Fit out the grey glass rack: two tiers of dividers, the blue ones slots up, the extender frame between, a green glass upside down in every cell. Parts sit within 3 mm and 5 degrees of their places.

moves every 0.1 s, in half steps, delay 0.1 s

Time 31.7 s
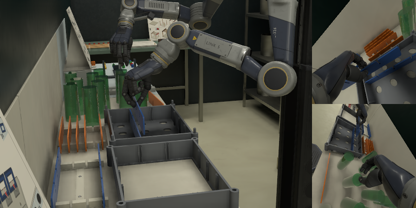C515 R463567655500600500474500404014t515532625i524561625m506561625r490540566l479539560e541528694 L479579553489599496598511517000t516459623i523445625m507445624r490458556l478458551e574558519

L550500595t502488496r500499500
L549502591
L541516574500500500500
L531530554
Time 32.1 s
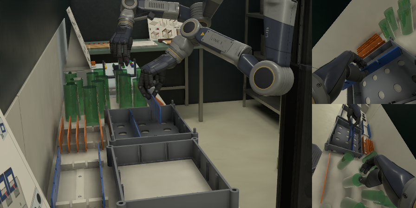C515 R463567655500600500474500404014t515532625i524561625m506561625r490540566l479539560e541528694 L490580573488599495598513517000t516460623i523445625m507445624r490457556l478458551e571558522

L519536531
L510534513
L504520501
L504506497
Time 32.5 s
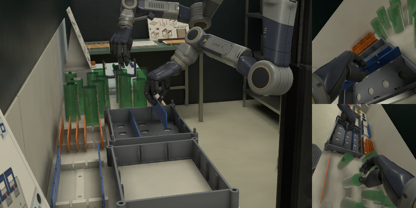C515 R463567655500600500474500404014t515532625i524561625m506561625r490540566l479539560e541528694 L493587579488599495598512517000t516460623i523445625m507445624r490457556l478458551e570558524

hold
hold
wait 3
L501500496
hold
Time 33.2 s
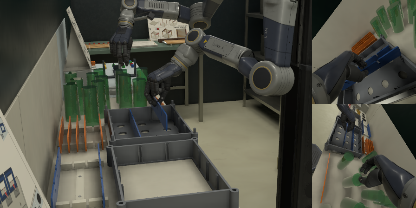C515 R463567655500600500474500404014t515532625i524561625m506561625r490540566l479539560e541528694 L493588579488599495598512517000t516459623i523445625m507445624r490457556l478458551e571558524

hold
hold
L504498497502500500500
L504496497506500499500
L504498497508500501500
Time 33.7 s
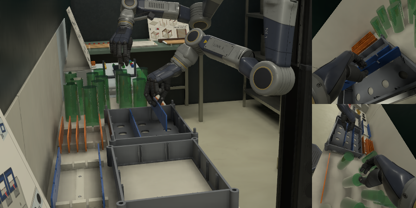C515 R463567655500600500474500404014t515532625i524561625m506561625r490540566l479539560e541528694 L493588579488599496598512517000t516459623i523445625m507445624r490457556l478458551e572558524

L502504498
L502508498
L501510496
R502498498 L503508495
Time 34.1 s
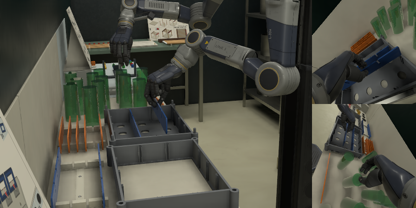C515 R463567655500600500474500404014t515532625i524561625m506561625r490540566l479539560e541528694 L493588579488599499598512517000t516459623i523445625m507445624r490457556l478458551e576559525

L503506495
L504506497498500498500
L502506500494500499500
L500506502494500499500
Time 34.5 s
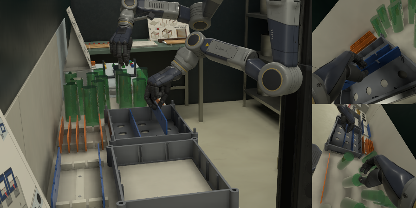C515 R463567654500600500474500404014t515532625i524561625m506561625r490540566l479539560e541528694 L493590578489599498598511517000t516459623i523445625m507445624r490457556l478458551e577559526

L502506502496500499500
L502508500e485498492
L502510500
L502508500
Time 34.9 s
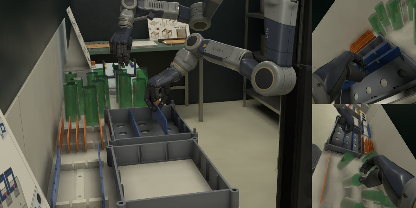C515 R463567654500600500474500404014t515532625i524561625m506561625r490540566l479539560e541528694 L493592579490599495598511517000t516460623i523445625m507445624r490457556l478458551e573558524

hold
hold
hold
L504514497
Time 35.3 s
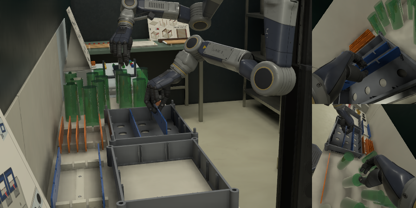C515 R463567654500600500474500404014t515532625i524561625m506561625r490540566l479539560e541528694 L493593579490599495598511517000t516460623i523445625m507445624r490457556l478458551e572558524

L504528497
L502534498
L502534498
L502526498
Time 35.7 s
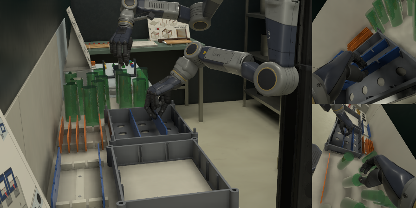C515 R463567654500600500474500404014t515532625i524561625m506561625r490540566l479539560e541528694 L493599579490599495598511517000t516460623i523445625m507445624r490457556l478458551e575559525

L502516498
L504508497
L504502499t502487495i499507498m499507497
hold
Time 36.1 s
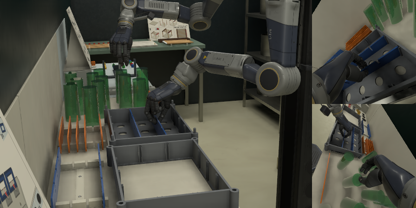C515 R463567654500600500474500404014t515532625i524561625m506561625r490540566l479539560e541528694 L493603579490599495598511517000t516459623i523445625m507445624r490457556l478458551e576559525

L502500498498500500500
L502500498
hold
R502496498 Lt502490497i499505498m500505498
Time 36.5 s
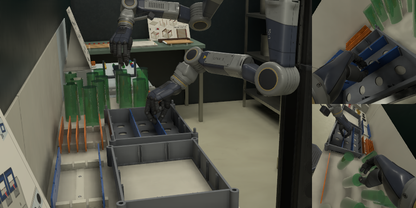C515 R463567654500600500474500404014t515532625i524561625m506561625r490540566l479539560e541528694 L493603579490599494598511517000t516460623i523446625m506445624r490457556l478458551e575559525

R503486493500502500500 Lt501497499i500502499m500502499
R499476484500504500500 Lt500501500i500499500m500499500
R496480466502512500500 Lt500502500i500498500m500498500
R491488445502520500500 Lt500503500i500497500m500497500
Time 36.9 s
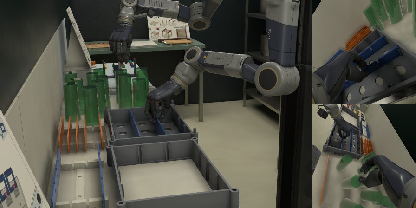C515 R463564652500600500471500404014t515532625i524561625m506561625r490540566l479539560e540528694 L493603579490599494598511517002t516461623i524444625m506444625r490457556l478458551e575559525

R488496425502528500500 Lt500504500i500496500m500496500
R486498413502534500500e483512483 L504494497t500503500i500495500r500501501l500501501
R485498409502536502500e477508482 L504476497t500503500m500497500r500500503l500500503
R485498407500534502500e469508475 L502454498t499503501r500502505l500501504
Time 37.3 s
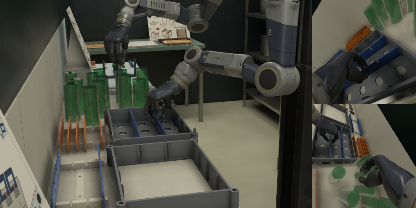C515 R459563636501600502451502413014t515532625i524561625m506561625r490540566l479539560e537530691 L493602579490599494598511517011t516465623i524439625m506440625r490458557l478459552e576559525

R485498407500534500500 L501428496500502500500r500501503
R485498407500536500500 L502410488500504500500r500503504l501503504e478496487
R485498407500536500500 L502402473502510500500t500501500r500502504l501502503e490498487
R485498407502536500500 L501402457502514498500l501501503
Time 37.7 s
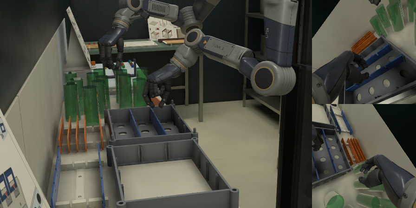C515 R455563616502600502430503429014t515532625i524561625m506561625r490540566l479539560e529532685 L493586577489599495598511514015t515468624i524438625m506439625r490460562l478461557e572558524

R485498407502536500500 L502412437502520498500r500500502
R485500407500536500500 L503426420500528498500r500499501
R485508407500536500500 L503446408499532496500r500499501l500500501
R485518409500536500500e447492424 L502464400499536496500
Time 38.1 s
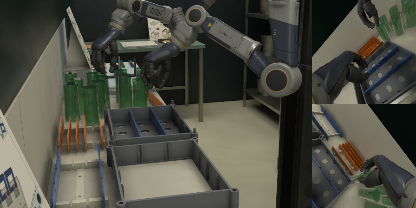C515 R451563596503600502414504450014t515532625i524561625m506561625r490540566l479539560e517532673 L493568563491600497600509497015t515468624i524438625m506439625r490460565l479461559e578559524

R483534412500536500500 L499480397502536498500
R484550415500534500500 L499490395500536498500
R488568429500528500500 L501496394499538496500
R493582444500522500500 L501500396499538496500
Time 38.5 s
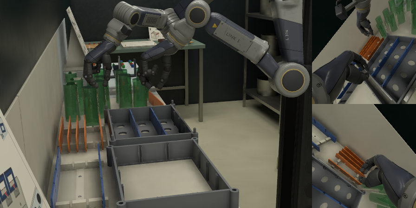C515 R447572578505600502404505473014t515532625i524561625m506562625r490540566l479539560e507531655 L492564541493600500595507471015t515468624i524438625m506439625r490460566l478461560e583559526

R496590464500514500500e503514455 L501500396499538496500
R499586482500508500500e507512470 L502498398499538496500
R499568496 L502498400499536496500
R502544500 L502498400499536496500
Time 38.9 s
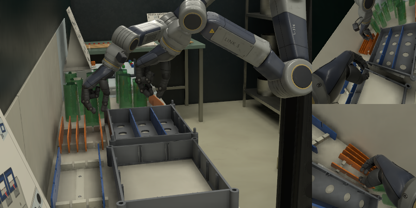C515 R446591570506600502402506482014t515532625i524561625m506562625r490540566l479539560e508534644 L492564517496600501584504445015t515468624i524438625m506439625r490460566l478461560e580555508

R502520502 L500498401499536496500
R503506504 L500498403500536498500
L500498413498532498500
L500500427498526498500
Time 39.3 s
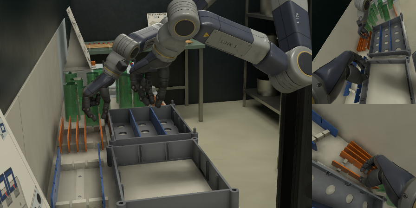C515 R446595570505600502402506482014t515532625i524561625m506562625r490540566l479539560e509536643 L492564496499600501566502425015t515468624i524438625m506439625r490460566l478461560e575546491

L500510453498518498500
L503518479498510498500
L503514495
hold
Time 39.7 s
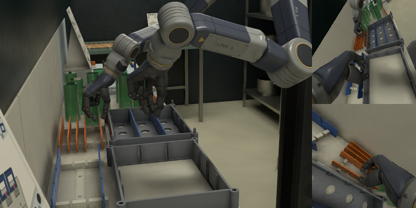C515 R446595570505600502402506482014t515532625i524561625m506562625r490540566l479539560e509536643 L492567486500600500557500418015t515468624i524438625m506439625r490460566l478461560e572540485

hold
hold
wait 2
L501498506
L501498508
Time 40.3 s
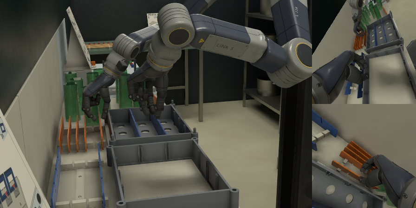C515 R446595570505600502402506482014t515532625i524561625m506562625r490540566l479539560e509536643 L492567486500600500557500418015t515468624i524438625m506439625r490460566l478461560e572540485

R501498504 L501498506
hold
hold
R502512500
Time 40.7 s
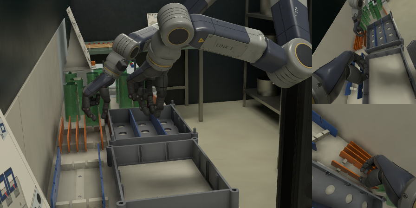C515 R446595570505600502402506482014t515532625i524561625m506562625r490540566l479539560e509536643 L491567487500600500557500418015t515468624i524438625m506439625r490460566l478461560e572541485

R502526500498502500500
R502530502
R503526504
R503522504
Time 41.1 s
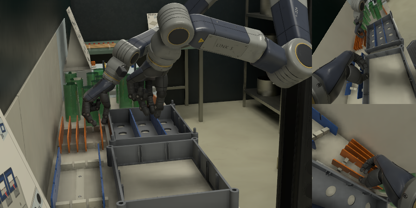C515 R446600570505600501402505483014t515532625i524561625m506562625r490540566l479539560e510537642 L491567487500600500557500418015t515468624i524438625m506439625r490460566l478461560e572541485

R502518502
R502510502
hold
hold
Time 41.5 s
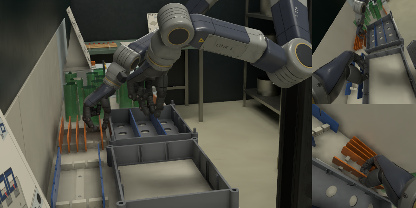C515 R446604570505600501402505483014t515532625i524561625m506562625r490540566l479539560e511538641 L491567487500600500557500418015t515468624i524438625m506439625r490460566l478461560e572541485

Rt500505499i500497500m500496500
Ri500496500
Rt500504500i500496500m500496500
Rt500504499i500499499m500499499r500500499
Rt500501500i500499500m500499500r499500500
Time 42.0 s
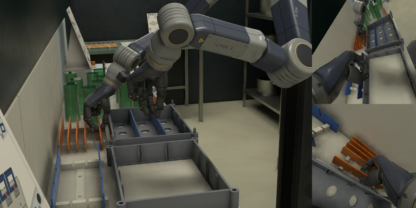C515 R446603570505600501402505483006t515537624i524557625m506557625r490540566l479539560e511538641 L491567487500600500557500418015t515468624i524438625m506439625r490460566l478461560e572541485

Rt500505498i499498499m500498499r500500499l500500499
Rt501511496i499495499m500495498r500500497l500500497
Rt501515494i499493498m500493497
Rr500500497l501500497
R502498502r500500497
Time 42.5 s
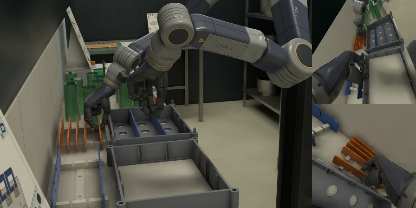C515 R446604570505600501402505483000t515540623i523554624m506555624r490540563l479539557e511538641 L491567487500600500557500418015t515468624i524438625m506439625r490460566l478461560e572541485

R505498503t501512496m499496498r500500497l501500498
R507498503t501510497i499496499r500500497l500500498
R509498503t501509497i499497499m500497499r500500497l500500498
Rt501508498l500500498
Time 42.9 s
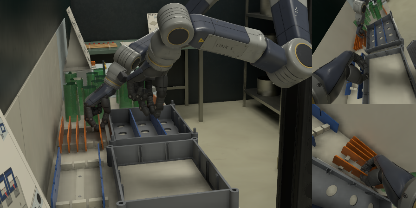C515 R446603570505600501402505483000t515540623i523555625m506555624r490540560l479540554e511538642 L491567487500600500557500418015t515468624i524438625m506439625r490460566l478461560e572541485

R505500503t501506498i499498499m500498499r500501498l500501498
Rt501507498i499497499m499497499
Rt501513495i499494498m499495498l500501499
Rr499501499l500501499
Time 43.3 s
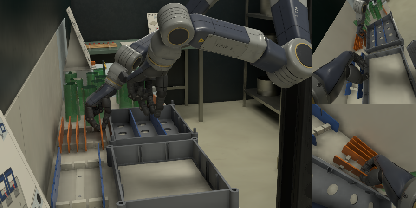C515 R447603570505600501402505483000t515540624i523555625m506555624r491541557l479541552e512538642 L491567487500600500557500418015t515468624i524438625m506439625r490460566l478461560e572541485

Rt502514494i499493497m500493497
Rt502514495r500501499
Rr500502499
hold
R502496502
R502482502
R502464502e489488508
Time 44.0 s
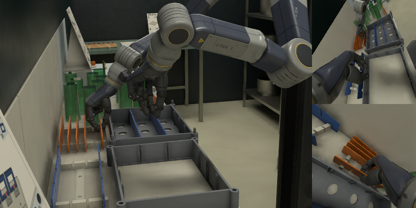C515 R447603570505600501402505483000t515540624i523554624m506554624r490543556l478541551e511538642 L491567487500600500557500418015t515468624i524438625m506439625r490460566l478461560e572541485

R502446502
R503434504
R502438502
R500454502
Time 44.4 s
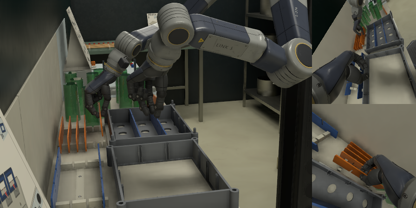C515 R447591570505600500402505483000t515540624i523554624m506554624r490543556l478541551e510536644 L491567487500600500557500418015t515468624i524438625m506439625r490460566l478461560e572541485

R500476502
hold
hold
R504488501500496500500
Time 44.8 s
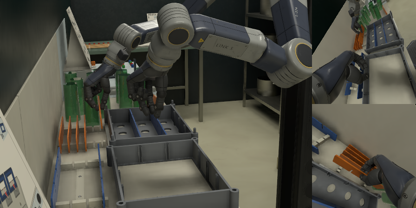C515 R447587570505600501402505483000t515540624i523554624m506554624r490543556l478541551e508535645 L491567487500600500557500418015t515468624i524438625m506439625r490460566l478461560e572541485

R508478501500492500500
R516478497500484502500
R523486494500476502500e499496516
R529494491500470500500e501498518
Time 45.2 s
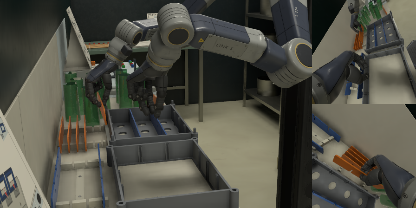C515 R450584569504600501403505474000t515540624i523554624m506554624r490543556l478541551e508535646 L491567487500600500557500418015t515468624i524438625m506439625r490460566l478461560e572541485

R531496489498468500500e503500518
R533498489498466502500
R535498488498464502500
R535500488500464500500
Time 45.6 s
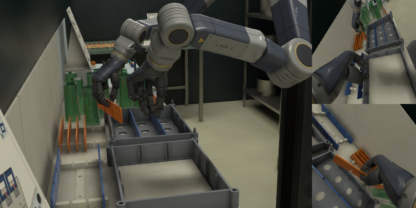C515 R456583567503600502413503451000t515540624i523554624m506554624r490543556l478541551e509535651 L491567487500600500557500418015t515468624i524438625m506439625r490460566l478461560e572541485

R533500489500466500500
R533498489498466500500
R533498491498466500500
R533498491498464500500e494490513
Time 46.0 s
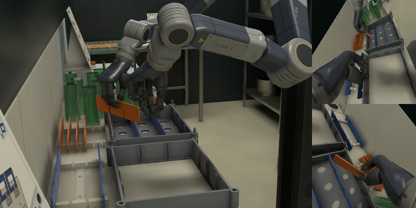C515 R463583564502600502428503430000t515540624i523554624m506554624r490543556l478541551e510535654 L491567487500600500557500418015t515468624i524438625m506439625r490460566l478461560e572541485

R533498489498464502500e492488511
R533498489498466502500e493490509
R533498489498466500500
R533498489498464500500
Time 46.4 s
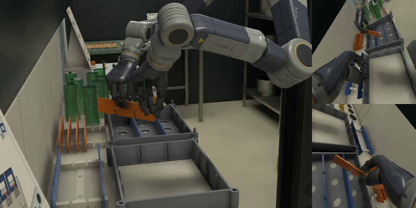C515 R470583561500600502449501414000t515540624i523554624m506554624r490543556l478541551e509533656 L491567487500600500557500418015t515468624i524438625m506439625r490460566l478461560e572541485

R533498489498464500500
R533498489498466500500
R533500491498466498500
R533500491498464498500
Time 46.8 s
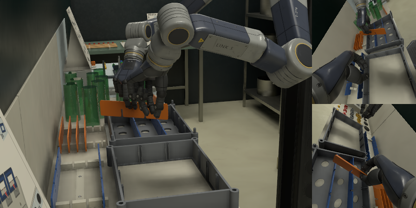C515 R476583558499600501474500403000t515540624i523554624m506554624r490543556l478541551e508532656 L491567487500600500557500418015t515468624i524438625m506439625r490460566l478461560e572541485

R533498489498464500500e489488492
R533498489498466500500e488488490
R533500491498466500500
R531504491498470500500
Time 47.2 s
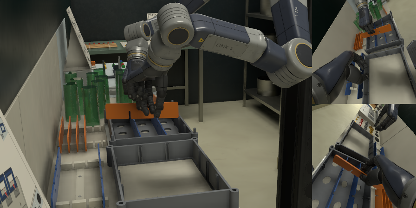C515 R483583555500600499500499400000t515540624i523554624m506554624r490543556l478541551e506530655 L491567487500600500557500418015t515468624i524438625m506439625r490460566l478461560e572541485

R525510492498474500500
R517518495500482500500
R510520498500490500500
R506512501
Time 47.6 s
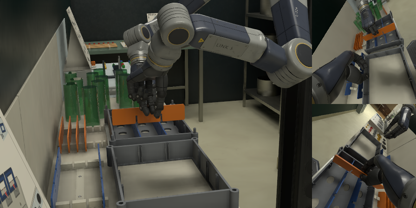C515 R487586553499600499517499402000t515540624i523554624m506554624r490543556l478541551e506530652 L491567487500600500557500418015t515468624i524438625m506439625r490460566l478461560e572541485

R503504504
hold
hold
R502498502500500498500
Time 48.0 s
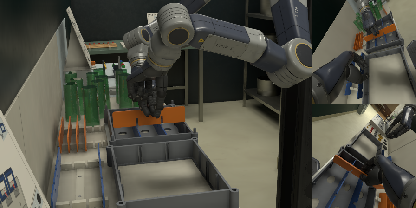C515 R488588553500600498518498402000t515540624i523554624m506554624r490543556l478541551e506531652 L491567487500600500557500418015t515468624i524438625m506439625r490460566l478461560e572541485

R500500502501500494500
R499504504502500489500
R499506504
R500508502
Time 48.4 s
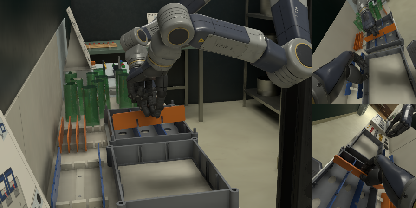C515 R487588553505600499518499402000t515540624i523554624m506554624r490543556l478541551e506531650 L491567487500600500557500418015t515468624i524438625m506439625r490460566l478461560e572541485

R500508502500500500500
R500508502
R500506502
R500504502500500502500
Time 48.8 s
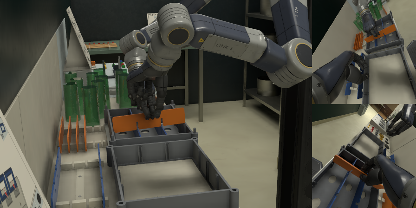C515 R487590553505600500518499402000t515540624i523554624m506554624r490543556l478541551e506531650 L491567487500600500557500418015t515468624i524438625m506439625r490460566l478461560e572541485

R502504502499500506500
R505504503497500509500
R505506503497500507500
R505508503499500506500
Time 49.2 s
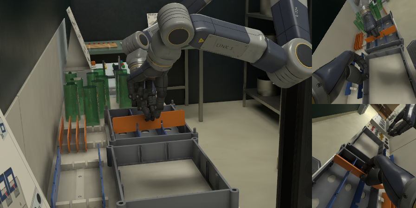C515 R487591553501600499518498402000t516540624i523554624m506554624r490543556l478541551e507532650 L491567487500600500557500418015t515468624i524438625m506439625r490460566l478461560e572541485

R505508503e498498500
R502508502
R502506502
hold
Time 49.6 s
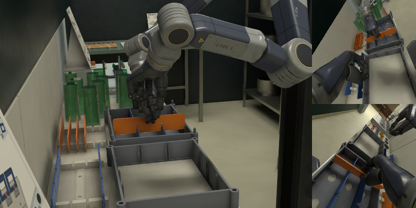C515 R488594553499600499518499402000t516540624i523554624m506554624r490543556l478541551e507533651 L491567487500600500557500418015t515468624i524438625m506439625r490460566l478461560e572541485

hold
hold
R503512504
R501528504
R502534502
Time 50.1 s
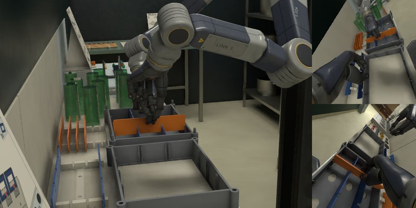C515 R488595553499600498518499402000t516540624i523554624m506554624r490543556l478541551e508533651 L491567487500600500557500418015t515468624i524438625m506439625r490460566l478461560e572541485

R502532502
R502526502
R500518502
hold
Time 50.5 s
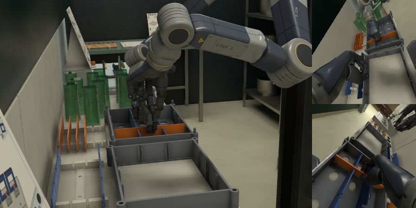C515 R488602553499600499518499402000t516540624i523554624m506554624r490543556l478541551e510536649 L491567487500600500557500418015t515468624i524438625m506439625r490460566l478461560e572541485

hold
R503500504
Rt500514495
Rt500510496i499495498m500495497
